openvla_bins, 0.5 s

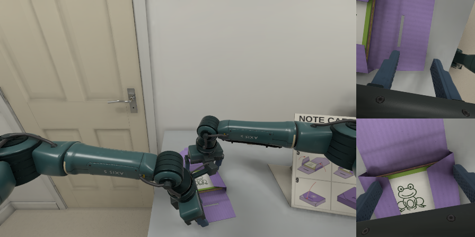R 94 197 553, 0 80 59, 99 -10 13, 108. L 66 270 412, 41 77 49, 13 48 -87, 48. Base. Camera 459, 0 -90 -45

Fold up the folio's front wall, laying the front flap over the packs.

128 128 128 128 128 128 251 129 143 138 128 124 126 112 128 128 128
